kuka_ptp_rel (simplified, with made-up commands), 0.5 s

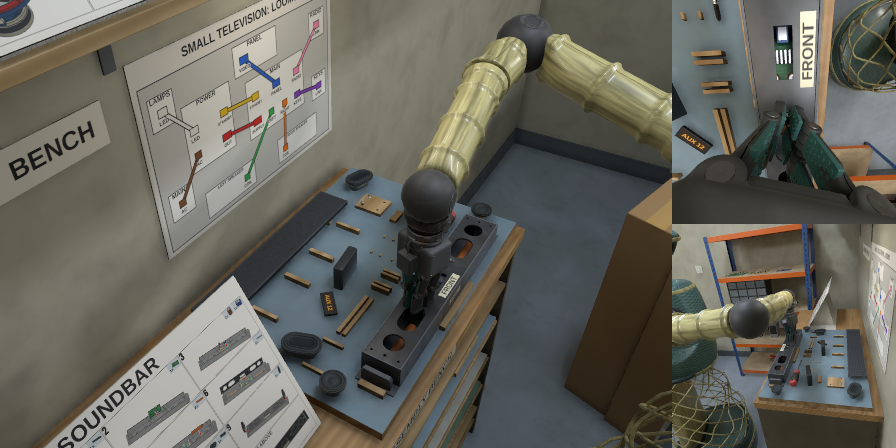R joints 106 40 74 117 99 80 -154, 633 -81 88, -1 0 -100, -75 66 1, 8. Torso joints 570. Base. Camera 631 727 897, 15 -77 -62, -98 -18 -1

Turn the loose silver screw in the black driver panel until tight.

PTP_REL {A1 1.77, A2 0.85, A3 -2.32, A4 0.01, A5 0.58, A6 -1.71, A7 55.39}
GRIP(0.0)
